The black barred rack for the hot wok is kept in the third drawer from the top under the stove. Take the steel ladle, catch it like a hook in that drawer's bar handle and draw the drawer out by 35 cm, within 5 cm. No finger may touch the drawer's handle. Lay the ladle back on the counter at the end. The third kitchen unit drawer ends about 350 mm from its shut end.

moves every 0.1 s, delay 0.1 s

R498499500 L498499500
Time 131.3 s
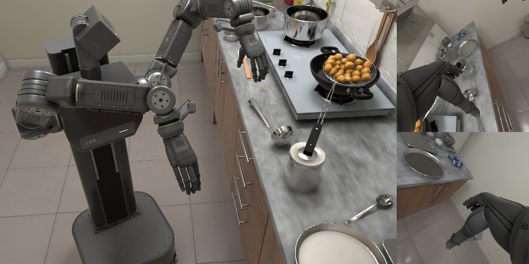C541 R496673402500600500549500413081t513490603i518589604m503590605r489590602l476588586e408628427 L543656499500600500451500587081t513510603i518411604m503410605r489410602l476412586e494639576

hold
Li501500500r500509501l500502501
Lm501500500r500536496l502520506
Li502500500m502500500r502554473l505545497
Lr502545457l506552473
Lr502522461l504534460
hold
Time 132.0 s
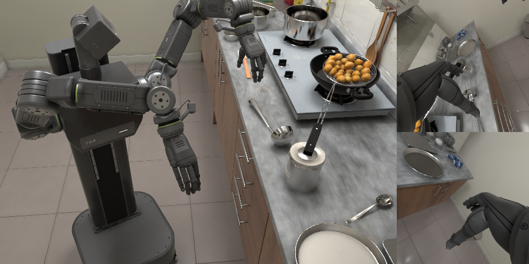C541 R496673402500600500549500413081t513490603i518589604m503590605r489590602l476588586e408628427 L543656498500600500451500587081t513510603i519411604m505410605r491463579l480456583e494639576

Lr500500494l500500487
Lr500500498l501500498
R499498501 L499498501r500500498l500500498
R499494501e501495500 L499494501e501495500
R499488501e501488500 L499487501e501488500
R498480501e501480500 L498480500r500499499e500480500
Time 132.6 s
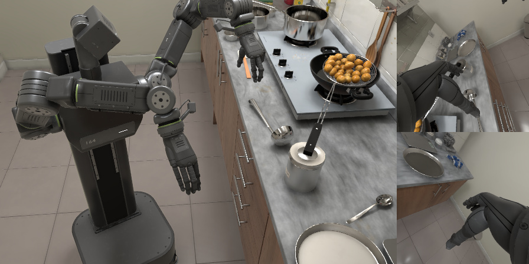C541 R496672402500600500549500413081t513490603i518589604m503590605r489590602l476588586e408628427 L543655499500600500451500587081t513511603i520411604m505410605r491467557l482468551e494639576

R498474500e501475500 L498473500e500475500
R498467500e501472501 L498468500e501471499
R498465500e501471501 L498465501e501470498
R499467501e501472501 L498467501r500500499e501471499
R499469501e501472500 L498469501e501472499
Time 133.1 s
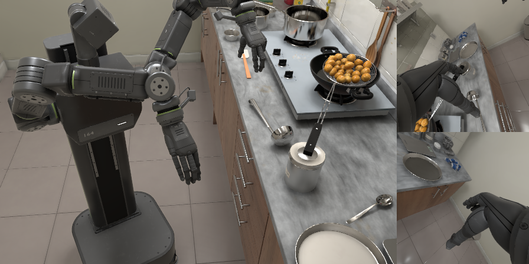C541 R496662402500600500549500413081t513490603i518589604m503590605r489590602l476588586e408618427 L543645499500600500451500587081t513511603i520411604m505410605r492467556l482468550e494629576

R499471501e501472500 L498470500e501472500
R498471500e501471500 L499470500e501471500
R498470500e501471500 L499470500e500471500
R498470500e501471500 L499470501e500471500
R498470501e501471500 L498470501e500471500
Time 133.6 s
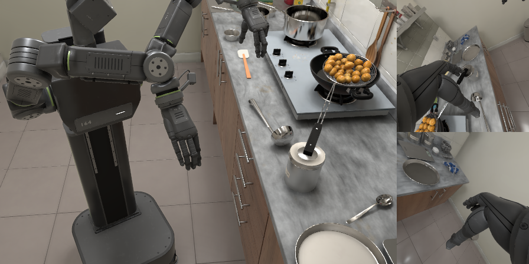C541 R496651402500600500549500413081t513490603i518589604m503590605r489590602l476588586e408607427 L543634499500600500451500587081t513511603i520411604m505410605r492467555l482468550e494618576

R498470501e501471500 L498470501e500471500
R498469501e501471500 L498469500e500471500
R498470500e501472500 L498470500e501471500
R498470500e501472500 L498470500e501472500
R498472500e501472500 L498472501e501472500
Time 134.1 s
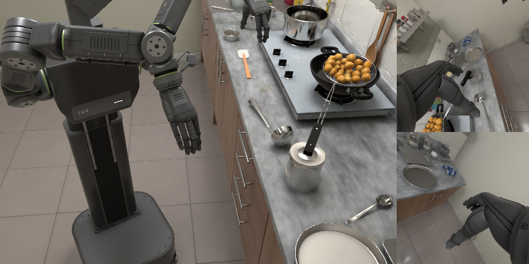C541 R496638402500600500549500413081t513490603i518589604m503590605r489590602l476588586e408595427 L543621499500600500451500587081t513511603i520411604m505410605r492467555l482468550e494606576

R499471501e501472501 L498471501e500472500
R499472501e501472500 L498472501e500472500
R498474501e501472500 L498474500e500472501
R498478500e501474499 L498478500e500475502
R498485500e501481499 L498484500e500482501
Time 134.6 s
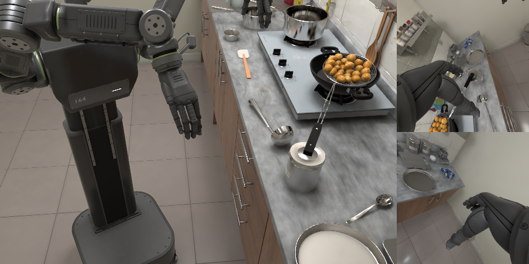C541 R496628402500600500549500413081t513490603i518589604m503590605r489590602l476588586e408584427 L543611499500600500451500587081t513511603i520411604m505410605r492467555l482468550e494594576

hold
hold
hold
hold
L499499501
L506500500501499496500
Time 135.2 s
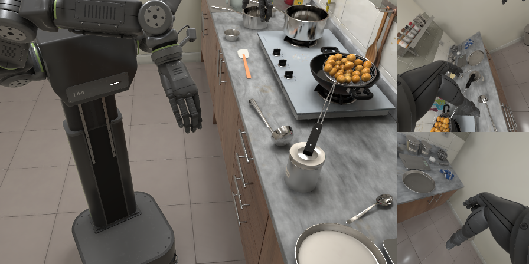C541 R496623402500600500549500413081t513490603i518589604m503590605r489590602l476588586e408579427 L543606499500600500451500587081t513511603i520411604m505410605r492467555l482468550e494590576

L520501498503498490500
L541502495505496480500
L561502493509497469500e508484482
L578500491514499458500e509480476
L586495488520505449500e511477470
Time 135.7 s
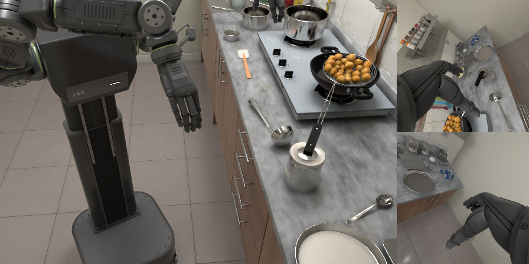C541 R496623402500600500549500413081t513490603i518589604m503590605r489590602l476588586e408579427 L554607497516599505448504585081t513511603i520411604m505410605r492467555l482468550e496588573

L586490482525513443500e514477465
L577487472531522441500e516478462
L563489462535530443500e518481460
L545497452538536449500e518484460
L528507448539539458500e518488462
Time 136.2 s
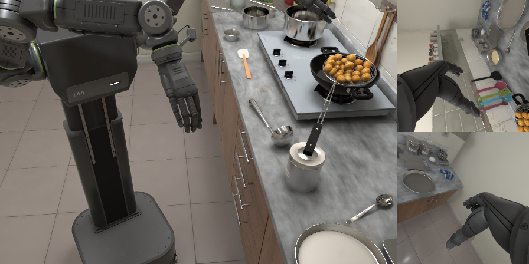C541 R496623402500600500549500413081t513490603i518589604m503590605r489590602l476588586e408579427 L590603490579557522470505595081t513511603i520411604m505410605r492467555l482468550e501579560

L513517451537538467500e516492466
L504521459531533476500e514496473
L498519471523525484500
L497513484
L497506493506508496500
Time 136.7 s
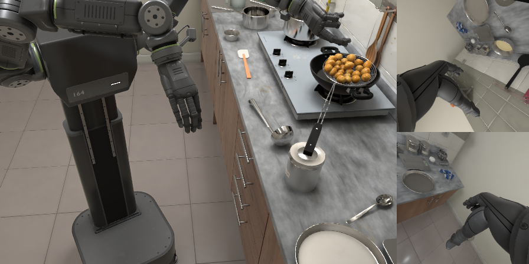C541 R496623402500600500549500413081t513490603i518589604m503590605r489590602l476588586e408579427 L598607471599510493510465593081t513511603i520411604m505410605r492467555l482468550e506575547

L497501498502503499500
hold
L498499500
R498499500
hold
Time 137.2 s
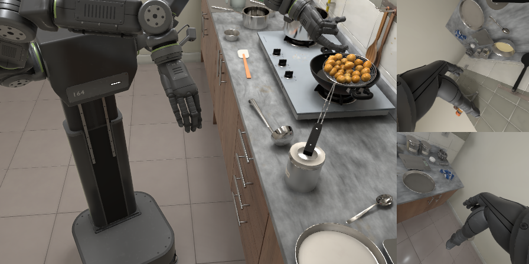C541 R496623402500600500549500413081t513490603i518589604m503590605r489590602l476588586e408579427 L597608468599508487515459590081t513511603i520411604m505410605r492467555l482468550e507575546

hold
L497498502
hold
hold
hold
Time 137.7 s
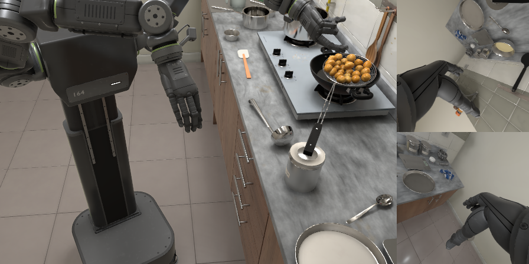C541 R496623402500600500549500413081t513490603i518589604m503590605r489590602l476588586e408579427 L597608469599508487515459590081t513511603i520411604m505410605r492467555l482468550e507575546

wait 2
L498500499501501499500
L497505495505505497500
L494515486512513494500
L490530477522524491500
L483550471532535489500e514500473
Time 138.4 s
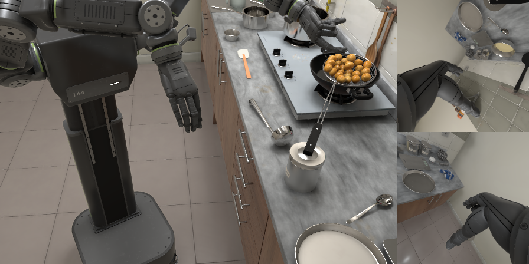C541 R496623402500600500549500413081t513490603i518589604m503590605r489590602l476588586e408579427 L597610467598506483518455587081t513511603i520411604m505410605r492467555l482468550e507575545

L474573473543545490500e517502466
L465595484551553493500e521506462
L457612504559558498500e522509458
L452619531564560505500e523512457
L452615558567558510500e523515457
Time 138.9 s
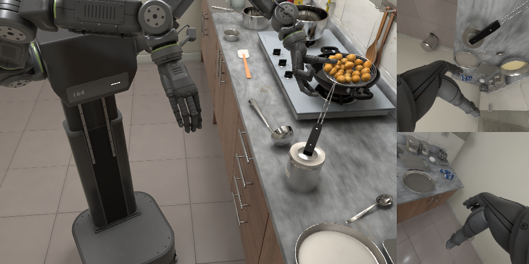C541 R496623402500600500549500413081t513490603i518589604m503590605r489590602l476588586e408579427 L586640456573519435546416527081t513511603i520411604m505410605r492467555l482468550e514576533

L457599579566553514500e522517459
L466576589562545516500e519518463
L475551585554536516500e516517468
L484530571543526513500e513515475
L490515548529517509500e509511482
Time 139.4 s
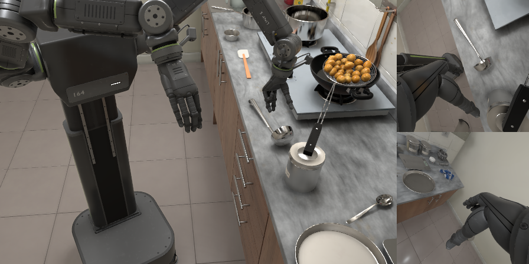C541 R496623402500600500549500413081t513490603i518589604m503590605r489590602l476588586e408579427 L569680484516584448541446426081t513511603i520411604m505410605r492467555l482468550e521582519

L495506526516509505500e505507489
L497501511e503504493
L498499503503501500500e502502496
hold
hold
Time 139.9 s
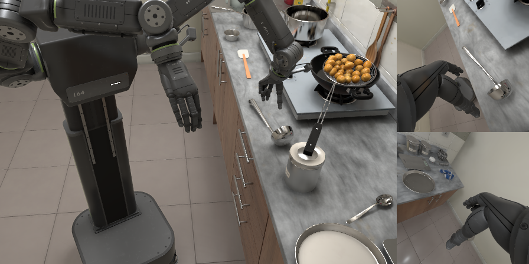C541 R496623402500600500549500413081t513490603i518589604m503590605r489590602l476588586e408579427 L566684498502595470532471410081t513511603i520411604m505410605r492467555l482468550e523584515

hold
L503504501t500495501i500508501m500506500e506508504
L507510501t500489501i500514501m500511500e512515509
L513518502t500489501i500514501m500512500e519525515
L518524503t500487500i500511500m500512500e522530512
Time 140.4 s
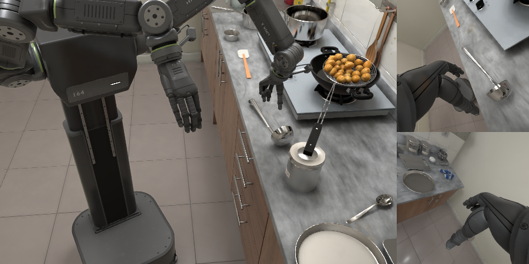C541 R496623402500600500549500413081t513490603i518589604m503590605r489590602l476588586e408579427 L567685498503596470531471410081t513508604i520416605m505414605r492467555l482468550e525586516

L521528503t500488500i500511500m500512500
L521528503t500488500i500511500m500512500
L517524502t500487500i500511500m500512500
L513517502t500490500i500505500m500505500
L507510502t500497500i500504500m500505500
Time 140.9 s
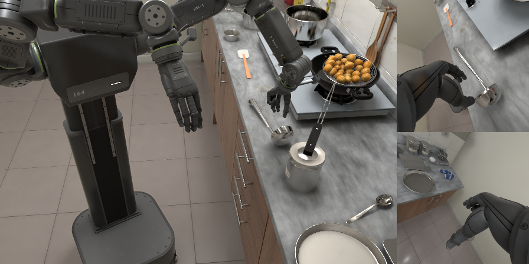C541 R497623402500600500549500413081t513490603i518589604m503590605r489590602l476588586e408579427 L576696498502596471532471410039t513487605i520437606m505434605r492467555l482468550e532597518

Lt500497500m500503500
Lt500492499i500506499m500506499l500500499
Lt500499500i500501500m500502500l501500500
Lt500501500i500499500
Lt500503500
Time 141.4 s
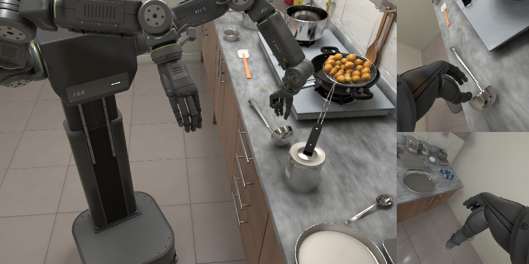C541 R496623402500600500549500413081t513490603i518589604m503590605r489590602l476588586e408578427 L578699499503595470531471410024t513478604i520443605m505442605r492467555l482468550e534600517

hold
hold
L498498500
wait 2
L500503495
L501508490500499500500
L504515483
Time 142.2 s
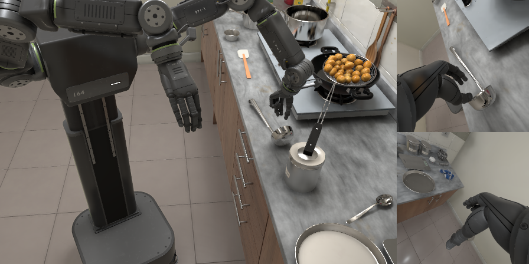C541 R496623402500600500549500413081t513490603i518589604m503590605r489590602l476588586e408579427 L578699498503595470531471410028t513481604i520440605m505441605r492467555l483468550e534600517

L505520478
L507522474
L506521474
L504517478
L502513484
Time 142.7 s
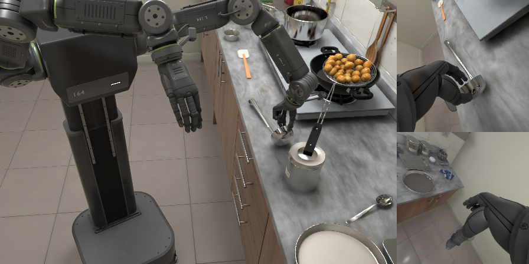C541 R496623402500600500549500413081t513490603i518589604m503590605r489590602l476588586e408579427 L580707490503596471532472410028t513481604i520440605m505441605r492467555l483468550e537609509

L501507491
L499503496
hold
Lt500497500i500503500m500503500
Lt500495500i500506500m500505500
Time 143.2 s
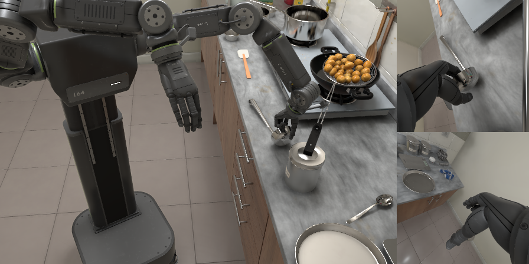C541 R496623402500600500549500413081t513490603i518589604m503590605r489590602l476588586e408578427 L581710485503596471532471410028t513481604i520440605m505441605r492467555l483468550e537613506

Lm500505500
Lt500496500i500506500m500505500
Lt500497500i500506500m500505500
Lt500497500i500506500m500505500
Lt500497500m500505500
